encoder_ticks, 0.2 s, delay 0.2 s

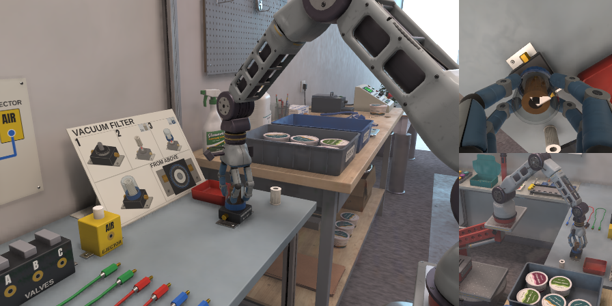R joints 21 40 94 0 46 13, 836 -212 75, 0 0 -100, 83 -56 0, 38, tips 19 -26 146, 18 27 146, -18 28 146, -18 -28 146. Torso joints 432. Camera 387 584 451, 49 -83 -27, -86 -50 -1
2284,2505,3116,2051,2570,2197,38,19,-26,146,18,27,146,-18,28,146,-18,-28,146,432

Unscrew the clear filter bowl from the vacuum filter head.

2285,2503,3118,2051,2568,1610,23,18,4,132,18,-15,125,-18,-15,125,-18,16,124,432
